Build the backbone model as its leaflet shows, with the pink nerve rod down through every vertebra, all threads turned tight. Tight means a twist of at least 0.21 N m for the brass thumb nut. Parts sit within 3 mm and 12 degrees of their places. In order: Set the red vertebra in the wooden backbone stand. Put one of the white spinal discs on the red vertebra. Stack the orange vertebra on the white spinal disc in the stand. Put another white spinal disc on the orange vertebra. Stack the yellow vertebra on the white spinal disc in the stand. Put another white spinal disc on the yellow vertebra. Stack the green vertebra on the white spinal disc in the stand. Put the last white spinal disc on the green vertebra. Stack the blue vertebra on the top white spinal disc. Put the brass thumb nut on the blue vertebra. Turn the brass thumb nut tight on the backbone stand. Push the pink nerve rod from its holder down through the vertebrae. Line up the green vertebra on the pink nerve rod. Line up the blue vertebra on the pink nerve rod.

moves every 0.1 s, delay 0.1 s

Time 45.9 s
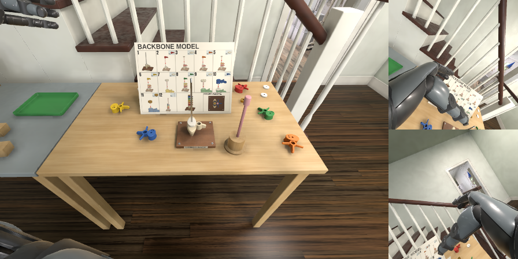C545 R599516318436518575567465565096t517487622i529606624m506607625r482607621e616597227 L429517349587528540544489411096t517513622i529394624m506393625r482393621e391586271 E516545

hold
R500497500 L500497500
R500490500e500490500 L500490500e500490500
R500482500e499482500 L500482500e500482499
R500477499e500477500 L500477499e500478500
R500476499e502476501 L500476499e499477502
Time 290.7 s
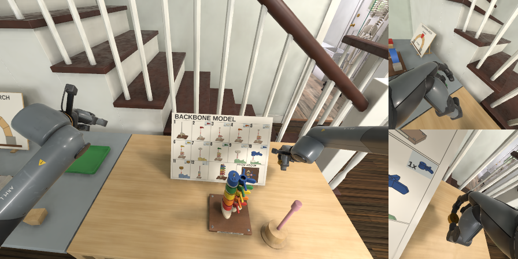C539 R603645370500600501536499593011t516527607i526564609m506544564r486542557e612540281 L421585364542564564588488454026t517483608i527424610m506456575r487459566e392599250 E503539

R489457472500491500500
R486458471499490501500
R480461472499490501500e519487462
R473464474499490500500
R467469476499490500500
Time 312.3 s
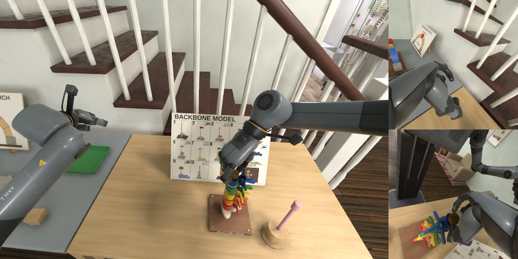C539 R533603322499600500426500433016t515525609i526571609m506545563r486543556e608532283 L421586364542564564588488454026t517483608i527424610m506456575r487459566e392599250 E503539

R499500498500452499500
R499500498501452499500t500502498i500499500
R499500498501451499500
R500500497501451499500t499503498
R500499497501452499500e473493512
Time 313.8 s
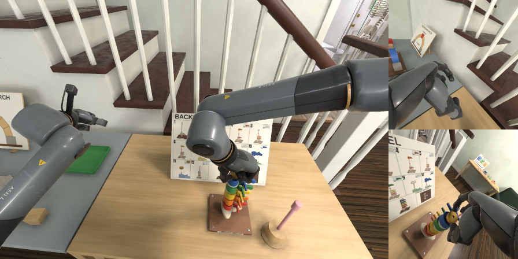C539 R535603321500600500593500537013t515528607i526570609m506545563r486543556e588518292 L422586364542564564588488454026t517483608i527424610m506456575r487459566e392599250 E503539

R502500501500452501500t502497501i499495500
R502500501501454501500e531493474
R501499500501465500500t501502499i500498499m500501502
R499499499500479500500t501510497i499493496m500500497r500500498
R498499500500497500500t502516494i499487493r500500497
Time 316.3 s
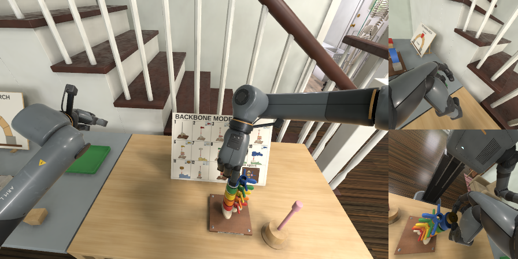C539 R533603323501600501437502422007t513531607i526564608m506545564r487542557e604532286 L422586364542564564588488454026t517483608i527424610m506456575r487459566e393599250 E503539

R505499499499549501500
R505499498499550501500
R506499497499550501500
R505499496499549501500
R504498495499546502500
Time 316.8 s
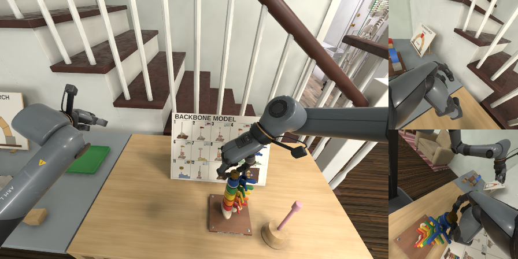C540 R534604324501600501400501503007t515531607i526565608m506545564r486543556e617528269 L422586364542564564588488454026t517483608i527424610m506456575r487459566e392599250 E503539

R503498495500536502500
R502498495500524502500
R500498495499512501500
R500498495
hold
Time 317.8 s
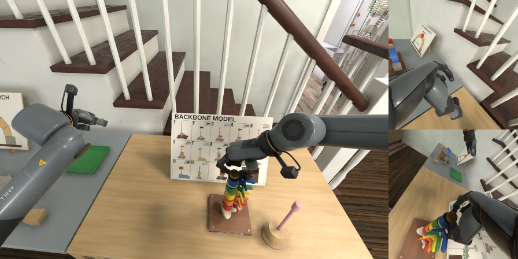C539 R534604324500600501408499540009t515530607i526567609m506545564r486543556e619525263 L421586364542564564588488454026t517483608i527424610m506456575r487459566e392599250 E503539

R499500496499471499500t500498500i500501499e496509515 L500499498
R498501498499459500500t500497501i500501499e492514524
R497501500499453501500t501497500i500502499
R497501500500452501500t501497500
R498500500500453500500t500498501i500501500
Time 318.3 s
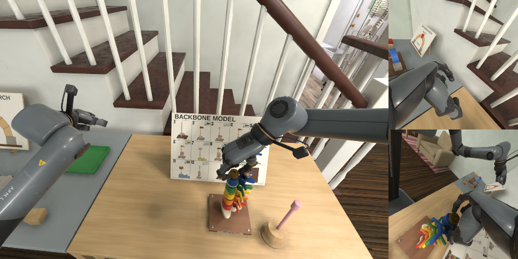C539 R533604323499600501406500466015t516526607i526570609m506545564r486543556e614531276 L421586364542564564588489454026t517483608i527424610m506456575r487459566e392599250 E503539

R498500499500453500500t500499500i500499500
R497500498500452500500t501499500m500499504r500499503e469502531
R498500498500452499500m500500506r500499505
R499499498500453499500t501499500m500500506r500499505
R499500498500453499500m500500504r500499504
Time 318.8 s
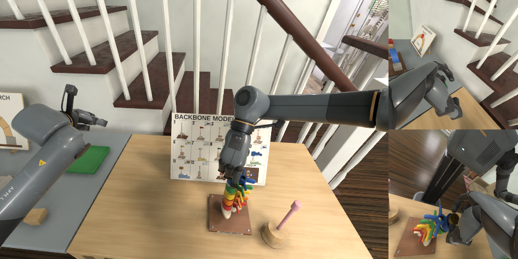C539 R533604322499600500470500405017t517524608i526569609m506544569r487542560e598533291 L421586364542564564588489454026t517483608i527424610m506456575r487459566e392599250 E503539

R499500497501452499500
R500500497501452499500e473492512
R501499498501452499500t500501499
R501499498501452499500
R501499497501452499500
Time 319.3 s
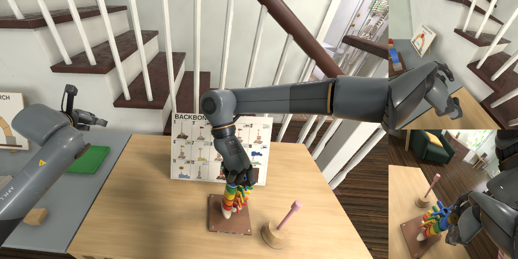C539 R533604321499600500557501418017t517523607i526569609m506544571r487541562e585530297 L421586364542564564588488454026t517483608i527424610m506456575r487459566e392599250 E503539

R502499498501452499500
R503500499501452500500e493485497
R502499499501453500500
R502499499501453500500
R502499500500453500500
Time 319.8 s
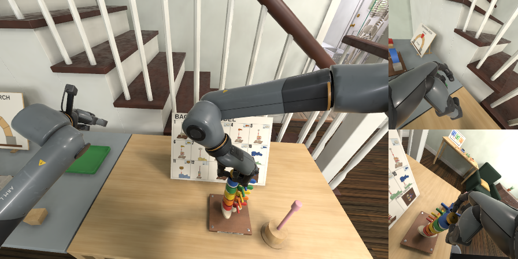C539 R534604321499600500600501495016t517524607i526569609m506544571r487541562e584523295 L421586364542564564588488454026t517483608i527424610m506456575r487459566e392599250 E503539

R502499500500453500500m500500502r500499502e514485486
R502500501501453500500t501502501i500497500m500500504r500499504
R502500501501453500500t500504501i499495500
R501499501500455501500r500500503
R501499500500465501500t500503500i500500499
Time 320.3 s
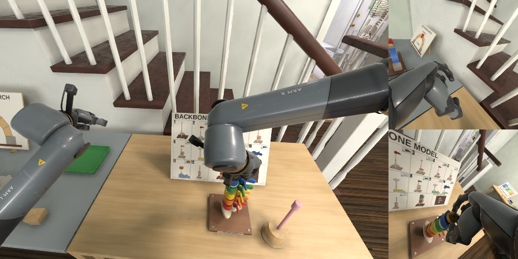C539 R535603321500600500566500575012t517527608i526567609m506544575r487540566e596517286 L421585364542564564588488454026t517483608i527424610m506456575r487459566e392599250 E503539

R500499500501478500500t500502500i500500499
R498500499500497500500t500502500e500497498
R498500499500514500500t500499500e488497509
R498500500500530500500t501503498i500493498m500500499r500500499
R499500499499542500500t502510495i499488495m500500497r500500497
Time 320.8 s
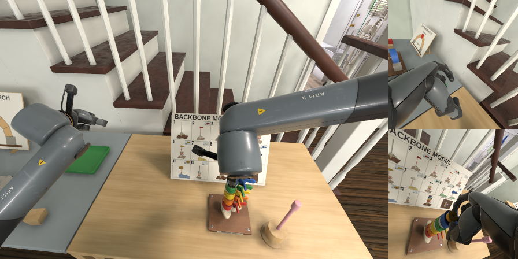C539 R535604321499600500569500572011t517528608i526568609m506544575r487540567e595517286 L421586364542564564588489454026t517483608i527424610m506456575r487459566e392599250 E503539

R499500499499547499500t503515493i499484492
R498500499500549499500t502515494i499486493m500500497r500500497e473510519
R498500499500549499500t503516494i499486494m500500497r500500497
R498499500499548499500m500500497r500500497
R499500500499548499500m500500497r500500497e488507508
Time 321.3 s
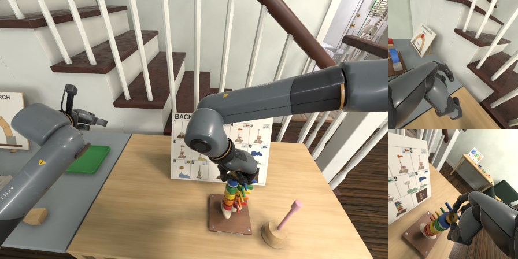C539 R534603321500600500600500491008t515530607i526564608m506544570r487540562e584523296 L422585364542564564588488454026t517483608i527424610m506456575r487459566e392599250 E503539

R500500500500548500500t505515493m500500497r500500497e491501504
R500500501500548500500
R500500501499548500500m500500497r500501497
R501500501499549500500
R502500501499549500500e516509497
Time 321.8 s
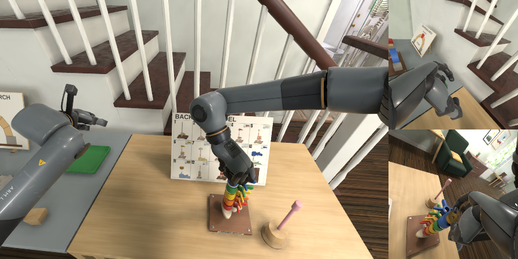C539 R533603321499600501554501416008t514529607i525564608m506544566r487541558e584528297 L422586364542564564588488454026t517483608i527424610m506456575r487459566e392599250 E503539

R502500501499548500500t506516493i499487493m500501498r500501499
R502500501500548500500
R503500501500549500500
R504500501499549500500
R504500500499548500500
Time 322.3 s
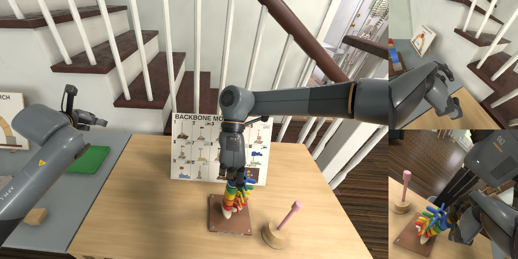C539 R532604322500600501467501406008t513529607i525564608m506545564r487542557e597531291 L422586364542564564588488454026t517483608i527424610m506456575r487459566e392599250 E503539

R504499500499548501500
R505499499499548501500
R505499499500548501500
R505499498500548501500
R505499498500548501500t508515493r500501499
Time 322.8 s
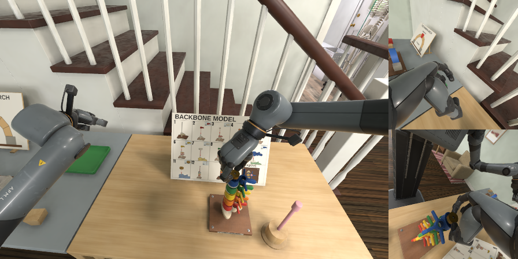C539 R533604323500600501405501468008t513530607i526564608m506545564r487542557e613529276 L422586364542564564588488454026t517483608i527424610m506456575r487459566e392599250 E503539

R505499497500548501500
R505499497500546501500
R503498496500535501500
R502498496500523501500
R501498496500512501500e500491492
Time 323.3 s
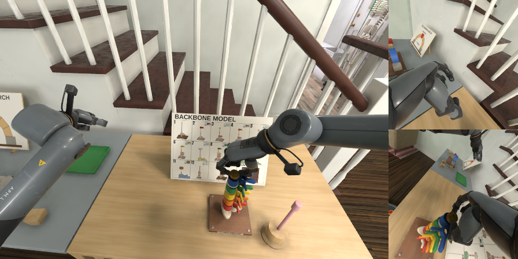C539 R534604324500600501408500538008t515530607i526565609m506545564r486543556e619524263 L421586364542564564588488454026t517483608i527424610m506456575r487459566e392599250 E503539

hold
hold
hold
R500498496499502500500t503507497i499492496
R500499495t500499500i500499500
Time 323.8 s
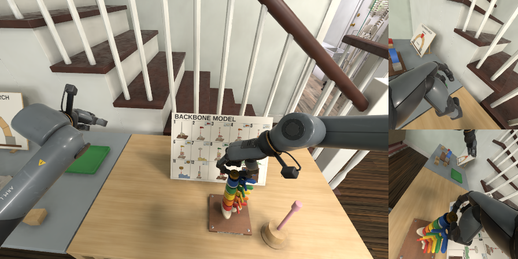C540 R534604324499600500410499543009t515530607i526565609m506545564r486543556e618522263 L421586364542564564588488454026t517483608i527424610m506456575r487459566e392599250 E503539

R500499496500494500500i500501500
R500499496500484500500t500498500i500501500
R499500497500471499500t501498500i500501500
R499501499500460500500t501497500i500501499
R498501500500455500500t500497501i500502499
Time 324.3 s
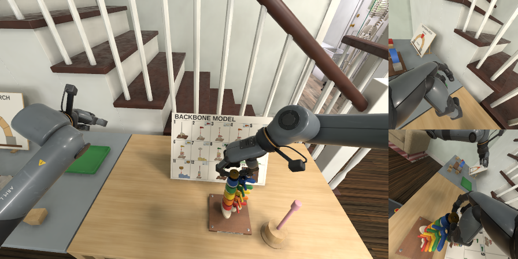C539 R534603323500600500400500503013t515527607i526569609m506545564r486543556e617528269 L421585364542564564588489454026t517483608i527424610m506456575r487459566e392599250 E503539

R498501500500454500500t500498500e481509532
R497500499500454500500m500500501r500500501
R497500498500454500500t501499499i500499500m500499505r500499505
R498500498500454500500t502499500i500499500m500500506r500497506
R499501498500454500500t502499500m500500506r500498506e469501527
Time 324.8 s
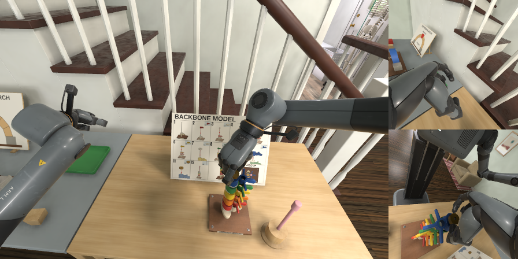C539 R533604322499600500435500424016t516524607i526569608m506544568r487542560e605532286 L421586364542564564588489454026t517483608i527424610m506456575r487459566e392599250 E503539

R499501498500454499500m500499504
R499500498501454499500t500499500r500500502
R499499498501454499500m500499501
R500500497501454499500
R501500497501454499500e476491509
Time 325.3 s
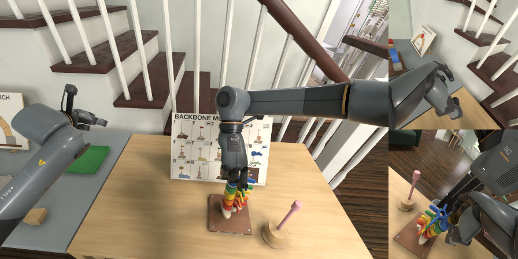C539 R533604321499600500517500402017t517523607i526569608m506544572r487541564e590532296 L421585364542564564588488454026t517483608i527424610m506456575r487459566e392599250 E503539

R502500498501454499500
R502500498501454499500t500501500
R502500498501454499500
R502499499501454500500t499501500
R502499499501454500500e496483495
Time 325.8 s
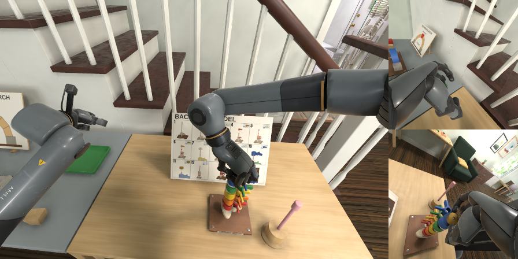C539 R534604320499600499587500451017t517523607i526569608m506544572r487541564e583526297 L421585364542564564588488454026t517483608i527424610m506456575r487459566e392599250 E503539

R503500500501454500500t499501500
R502500500501454500500m500500501
R502499500501454500500t501500500m500500502r500500502
R502499500501454500500t501502500i500498500m500500503r500500503
R502500500500454501500t501505500i500496500e521487482
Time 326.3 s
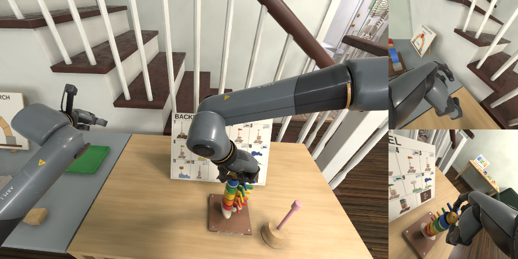C539 R535604321500600500593500537016t517524607i526569608m506543573r487540565e587518292 L421585364542564564588488454026t517483608i527424610m506456575r487459566e392599250 E503539

R501499501500456501500i500496500
R501499500500466500500i500498500
R500499500500480500500t500499500i500499500
R499500500500497500500t501503498i500494497m500500499r500500499
R498500500500513500500t501509496i499488495m500500497r500500497
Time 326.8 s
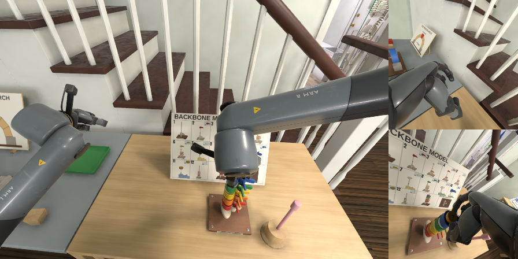C539 R535604321500600500564500577011t517528607i526567609m506544575r487541566e595515285 L421585364542564564588489454026t517483608i527424610m506456575r487459566e391599250 E503539

R497500499500528500500t502514494i499484492
R497500499500538500500m500500497r500500497
R497499499500542499500t504514495i499485493m500500497r500500497e475507518
R497499499500541499500m500500497
R498500500500533499500t505514494m500500497r500500497
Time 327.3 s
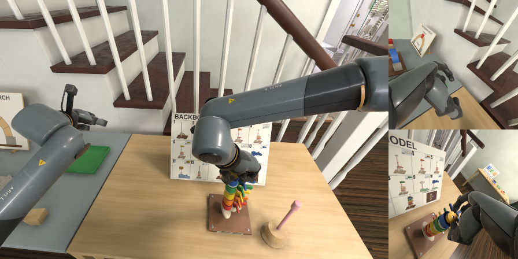C539 R534604321499600500597500522007t515530607i526564608m506544570r487541562e585519293 L421585364542564564588489454026t517483608i527424610m506456575r487459566e392599250 E503539

R499500501500523499500i499485493m500500497r500500497
R500500501500513500500
Rm500500497r500501497
hold
hold
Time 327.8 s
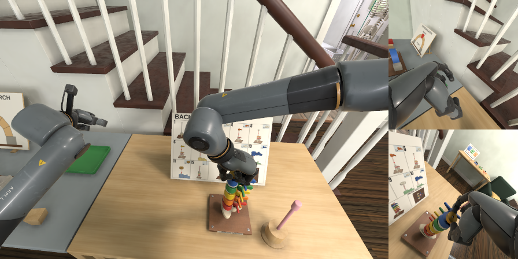C539 R534604321499600501600501502007t515530607i525563608m506544565r487542557e584521295 L421586364542564564588488454026t517483608i527424610m506456575r487459566e392599250 E503539

R500500503t503508497i500492497
R499500505500499500500t500501500i500499500m500500501r500499501
R500500505500492500500t500499500i500501500
R500500504500485500500t501499500i500501499
R500500503500483500500t501497501i500501499
R501500502500483500500t501497500i500501500
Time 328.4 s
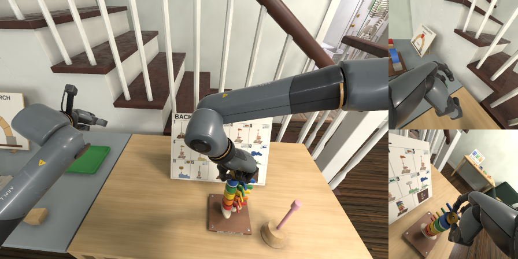C539 R534604322499600500598500518011t513528607i526566609m506544566r487541558e585520294 L421585364542564564588488454026t517483608i527424610m506456575r487459566e392599250 E503539

R501500501500482500500t501496500i500502500
R501500500500484500500t501497499i500503500
R501500500500490500500i500502500
Rt501500500m500500504r500500503
Rt502500500m500500506r500499505
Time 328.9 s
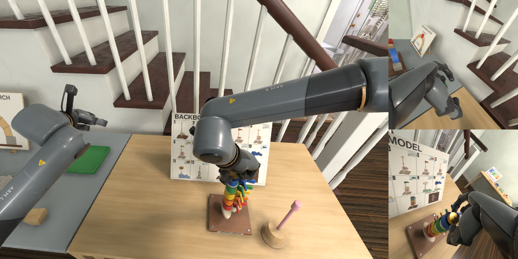C539 R534604322500600500590500543017t515523607i526569609m506544566r487541558e588518292 L421586364542564564588488454026t517483608i527424610m506456575r487459566e392599250 E503539

Rt503502501i500498500m500500508r500500508
Rt502504500i500495500r500500506
hold
Rt500499500i499495500
Rt500501499i500498499
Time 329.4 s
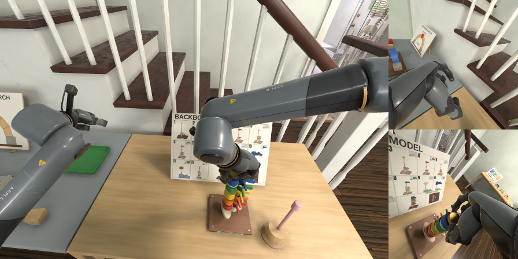C539 R535604322500600500591500542013t517525607i526565609m506544575r487540566e588518292 L421586364542564564588488454026t517483608i527424610m506456575r487459566e392599250 E503539

R500500500t501508497i499492496m500500498r500500498
Rt502516495i499487493m500500497r500500497
Rt502517494i499486492
R500499499500501500500t502517494i499484492m500500497r500500497
R500499499500508500500m500500497r500500497
R500499499500515500500m500500497e491500504
